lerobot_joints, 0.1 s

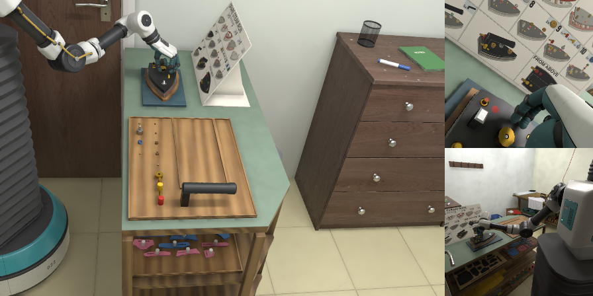R joints 25 20 76 -10 -78 51, 530 -467 73, 0 1 -100, 55 -83 -1, 27, tips 13 25 124, 23 67 126, 6 67 125, -10 40 66, -21 39 60. Torso joints 405. Base. Camera -880 -1300 979, 74 28 -61, 45 -88 13
{"j1.pos": 25.4, "j2.pos": 20.3, "j3.pos": 75.7, "j4.pos": -9.8, "j5.pos": -78.0, "j6.pos": 51.4, "grip.pos": 28, "thumb_x.pos": 13.2, "thumb_y.pos": 25.0, "thumb_z.pos": 124.5, "index_x.pos": 23.4, "index_y.pos": 67.1, "index_z.pos": 125.6, "middle_x.pos": 5.8, "middle_y.pos": 66.9, "middle_z.pos": 125.0, "ring_x.pos": -9.7, "ring_y.pos": 40.0, "ring_z.pos": 65.9, "little_x.pos": -21.0, "little_y.pos": 38.8, "little_z.pos": 59.8, "t1.pos": 405.5, "forward.pos": 0.0, "left.pos": 0.0, "turn_left.pos": 0.0}

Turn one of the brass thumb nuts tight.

{"j1.pos": 29.4, "j2.pos": 17.4, "j3.pos": 70.7, "j4.pos": -13.1, "j5.pos": -76.5, "j6.pos": 51.4, "grip.pos": 27, "thumb_x.pos": 15.8, "thumb_y.pos": 26.6, "thumb_z.pos": 124.6, "index_x.pos": 23.3, "index_y.pos": 66.8, "index_z.pos": 125.8, "middle_x.pos": 6.6, "middle_y.pos": 67.2, "middle_z.pos": 125.6, "ring_x.pos": -9.8, "ring_y.pos": 40.1, "ring_z.pos": 65.7, "little_x.pos": -20.7, "little_y.pos": 38.7, "little_z.pos": 59.8, "t1.pos": 405.4, "forward.pos": 0.0, "left.pos": 0.0, "turn_left.pos": 0.0}
